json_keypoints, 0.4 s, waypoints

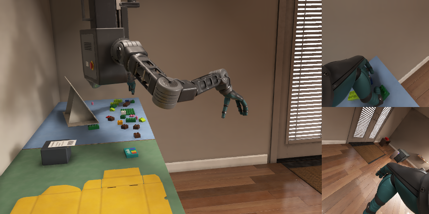R 506 -407 928, 0 0 -100, 100 0 0, 96, tips 15 -12 123, 21 106 124, 4 106 125, -13 107 122. L 433 747 846, 0 1 -100, -42 -91 -1, 26, tips 16 -18 106, 16 -75 108, 6 -44 75, -10 -40 66. Base. Camera -473 -1583 1334, 43 87 -23, 89 -45 -3
{"right": {"points": [506.1, -406.7, 1047.8, 448.2, -406.7, 927.7, 564.2, -406.6, 927.8], "thumb": [14.9, -12.0, 123.1], "index": [21.1, 105.7, 124.2], "middle": [3.9, 106.3, 125.3], "ring": [-12.5, 106.7, 121.6]}, "left": {"points": [433.3, 745.6, 965.8, 423.6, 725.7, 845.6, 443.2, 767.9, 846.1], "thumb": [16.2, -18.2, 106.4], "index": [16.3, -75.4, 107.7], "middle": [6.3, -43.9, 74.7], "ring": [-9.9, -40.1, 66.2]}, "base": [0.0, 0.0, 0.000]}

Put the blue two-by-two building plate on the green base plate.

{"right": {"points": [506.2, -406.3, 1047.6, 448.1, -406.4, 927.6, 564.1, -406.4, 927.6]}, "left": {"points": [400.9, 816.1, 935.1, 391.4, 796.6, 814.8, 411.0, 839.0, 815.4], "thumb": [16.7, -18.4, 106.6], "index": [16.3, -75.5, 107.8], "middle": [6.3, -43.2, 74.6], "ring": [-9.9, -40.1, 66.3]}, "base": [0.0, -0.1, 0.000]}
